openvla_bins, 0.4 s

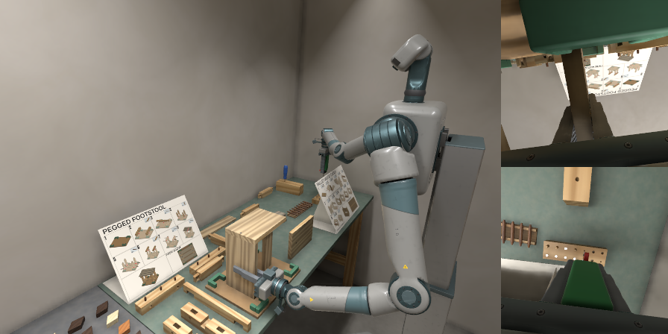R 507 24 1980, -2 95 31, 60 -24 76, 42. L -46 389 1110, -81 -19 56, -59 24 -77, 18. Base. Camera 823, 1 -95 -31

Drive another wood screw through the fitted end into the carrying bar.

87 112 115 156 160 143 63 128 128 128 128 128 128 0 128 128 128
